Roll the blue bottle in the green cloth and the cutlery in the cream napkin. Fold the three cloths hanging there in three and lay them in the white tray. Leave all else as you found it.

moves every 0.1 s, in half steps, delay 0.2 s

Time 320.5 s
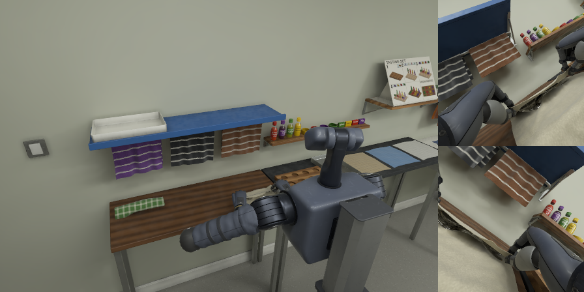C527 R577732574465567566469426560000t513540625i517550625m507545563r490543556l478542551e679695538 L531730552503559580501581441000t512458625i517449626m506455563r490457556l478458551e473699445

hold
hold
R504500503t506532484i506471484m500499501r500500501 L496500500502500499500t507470485i506529484m500500501l500500501
R506502504501500497500t504521491i503482492m500499504r500499504l500499501 L494500501t505481492i503518492m500501504r500500503
R506500504t502501498i499505500m500500507r500497508l501498505 L493500499t504501498i499496500m500501506r500504505l501502504
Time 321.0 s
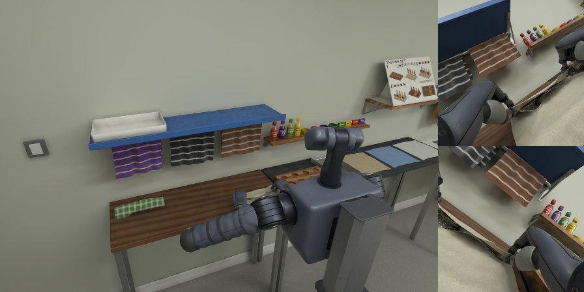C527 R577732574465567566469426560000t513540625i517550625m507545563r490543556l478542551e679695538 L531730552503559580501580441000t512458625i517449626m506455563r490457556l478458551e474699445

R505498502t502500499i499504500m500499509r500498505l501498508 L494498496t504503500m500502508r500503509l501502507
R506496499t502491499i497516500m500499508 L495498494t504512500i498486500m500501507
R507494492t501495500i498508500r500500502 L495496489t502507500i499494499m500500503
R509492487t500488500i498512500 L495496485t500512500i499489499m500500502l500500502
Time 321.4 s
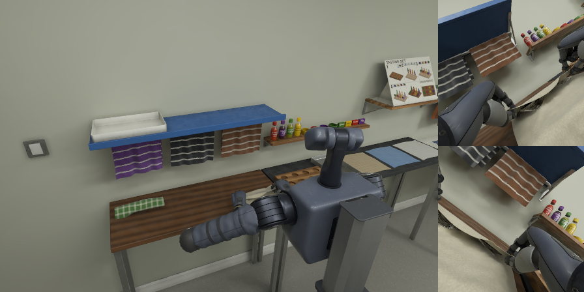C527 R578732574466567566469426559000t514539624i517554625m507544569r490540562l479540556e679695538 L530730552503559581502581441000t514460624i516446626m506457569r490460561l479460555e473699444

R512490483t500496500i500503500r500500502 L493494481t500503500i500497500m500499502r500500501
R514490480t500492500i500507500r500500502 L492492475t499507500i499492500
R514488475t500497500i500502500 L495490471i500496500
R514488473t500493500i500507500 L497490470t500507500i500493500
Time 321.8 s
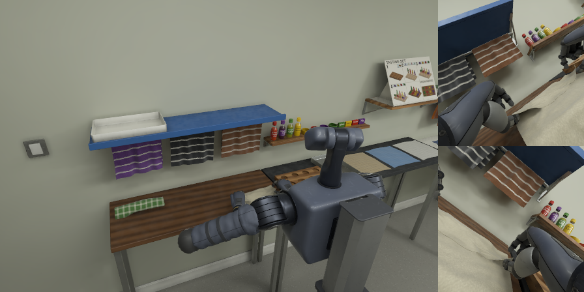C527 R580731572466567566468426559010t515529624i515565625m507544574r490540564l479539559e682694537 L528729549503559581502581441010t515471624i515436625m506457573r490460566l479461559e472698442

R513488471t500496500i500503500r500500501e507498496 L501490470t500504500i500497500
R510488471t500493500i500507500e504498498 L506488472t500507500i500494500
R506486471t500496500i500503500e502500499 L509488473t500504500
R503488474t500493500i500507500 L510492479t500507500i500493500
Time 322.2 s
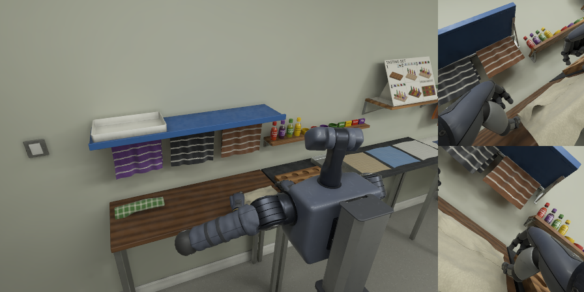C527 R583728567466567566469426559017t515524624i515570625m507544574r490540566l479539559e684694536 L528728543503559581502581441019t515476624i515430625m506456574r490460566l478461559e470695437

R503490479 L510494484
L507496492
Lt500501500
R500500500 L500500500
